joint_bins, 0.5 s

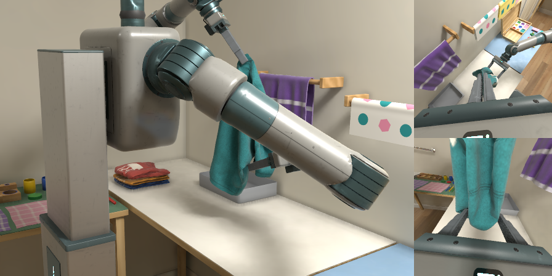R joints 45 45 -68 113 101 -34 -49, 510 0 240, 5 92 -39, 100 -6 0, 88. L joints 109 41 -68 134 96 -83 55, 474 74 580, 42 -39 -82, -68 -73 0, 4. Torso joints 817. Base. Camera -462 -1117 631, 54 81 -20, 83 -55 1

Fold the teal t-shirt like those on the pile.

128 127 128 128 127 128 129 175 128 128 128 128 128 128 128 11 128 128 128 128
